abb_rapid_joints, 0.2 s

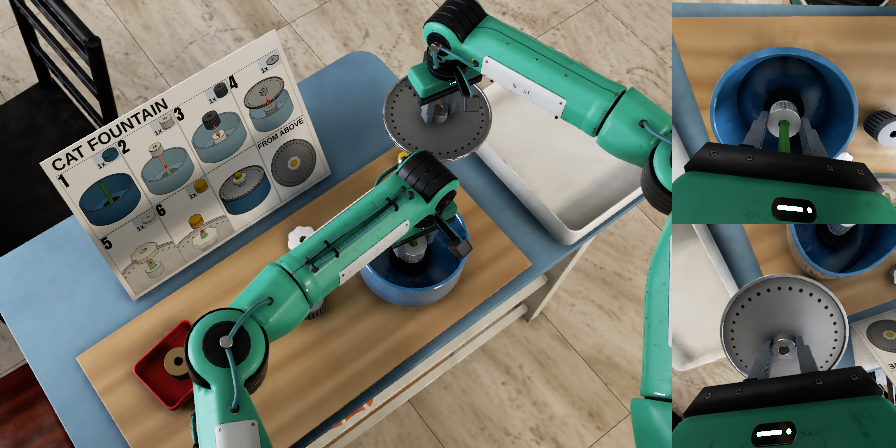R joints 107 36 -111 64 -73 87 -155, 740 -335 969, -1 0 -100, 1 100 0, 33. L joints 92 -12 -95 63 94 -86 75, 578 -206 877, -1 0 -100, 0 100 0, 45. Torso joints 545. Base. Camera 167 135 2045, 39 -19 -90, -44 -90 0
T_ROB_R: MoveAbsJ [106.9,36.1,-110.5,63.8,-73.3,87.1,-154.8], vmax, fine, tool0;
T_ROB_R: g_MoveTo 33.3;
T_ROB_L: MoveAbsJ [91.7,-12.2,-95.4,62.7,94.2,-85.7,74.6], vmax, fine, tool0;
T_ROB_L: g_MoveTo 45.3;
Set_torso [545.4];
Set_base [0.0,0.0,0.0];

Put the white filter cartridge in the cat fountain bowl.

T_ROB_R: MoveAbsJ [106.9,36.1,-110.5,63.9,-73.3,87.1,-154.8], vmax, fine, tool0;
T_ROB_R: g_MoveTo 1.4;
T_ROB_L: MoveAbsJ [91.0,-12.1,-95.8,62.8,93.6,-85.1,74.8], vmax, fine, tool0;
T_ROB_L: g_MoveTo 35.4;
Set_base [0.2,0.1,0.0];
